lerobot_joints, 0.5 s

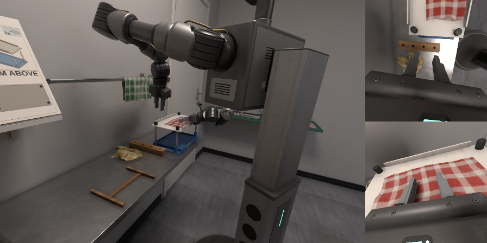R joints 58 24 -123 105 57 -47 -129, 543 -35 167, 83 47 -31, 49 -87 -1, 44. L joints 108 35 -115 132 -60 -16 111, 459 190 284, 28 -17 -95, -92 -34 -21, 31. Torso joints 868. Base. Camera -382 667 487, 76 -58 -28, -59 -81 7
{"right_j1.pos": 57.9, "right_j2.pos": 23.9, "right_j3.pos": -123.4, "right_j4.pos": 105.1, "right_j5.pos": 57.3, "right_j6.pos": -46.5, "right_j7.pos": -128.9, "right_grip.pos": 40, "left_j1.pos": 107.6, "left_j2.pos": 35.5, "left_j3.pos": -115.4, "left_j4.pos": 132.4, "left_j5.pos": -60.5, "left_j6.pos": -16.2, "left_j7.pos": 111.2, "left_grip.pos": 28, "t1.pos": 867.7, "forward.pos": 0.0, "left.pos": 0.0, "turn_left.pos": 0.0}

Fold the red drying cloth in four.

{"right_j1.pos": 57.3, "right_j2.pos": 23.7, "right_j3.pos": -123.5, "right_j4.pos": 103.6, "right_j5.pos": 56.7, "right_j6.pos": -45.7, "right_j7.pos": -127.9, "right_grip.pos": 40, "left_j1.pos": 107.5, "left_j2.pos": 35.5, "left_j3.pos": -115.4, "left_j4.pos": 132.1, "left_j5.pos": -60.4, "left_j6.pos": -16.0, "left_j7.pos": 111.0, "left_grip.pos": 28, "t1.pos": 867.6, "forward.pos": 0.0, "left.pos": 0.0, "turn_left.pos": 0.0}
